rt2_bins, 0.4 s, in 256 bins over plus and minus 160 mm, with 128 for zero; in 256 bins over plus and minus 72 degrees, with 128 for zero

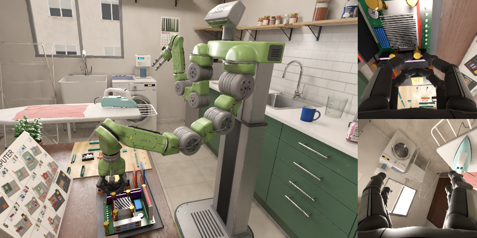R 222 -631 1231, 24 -75 -62, 74 56 -39, 126, tips 18 -74 147, 18 74 147, -18 74 147, -18 -74 147. L 603 270 846, 2 -17 -99, 100 -4 3, 18, tips 19 17 147, 18 -16 146, -18 -8 144, -18 9 144. Base. Camera 583 984 1381, -29 -90 -34, -96 29 4

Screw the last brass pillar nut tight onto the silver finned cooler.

0 128 128 128 128 128 128 0 128 128 128 128 128 128 128 128 128 128 128 128 138 133 128 128 128 213 212 128 128 128 128 128 128 128 121 130 128 134 130 128 128 128
